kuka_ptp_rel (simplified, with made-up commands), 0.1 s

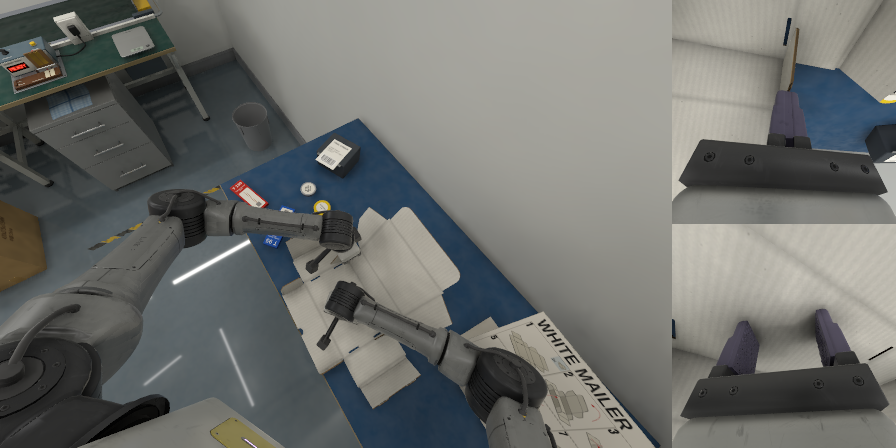R joints 45 7 -100 90 44 -77 83, 313 60 15, 0 0 -100, -15 99 0, 64. L joints 45 36 -78 103 45 -74 36, 456 129 101, 16 -10 -98, 52 85 0, 0. Torso joints 493. Base. Camera 214 29 821, 37 21 -90, 48 -88 0

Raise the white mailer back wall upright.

R: GRIP(64.3)
L: PTP_REL {A1 -0.98, A2 0.88, A3 -0.22, A4 0.80, A5 -1.19, A6 0.71, A7 0.40}
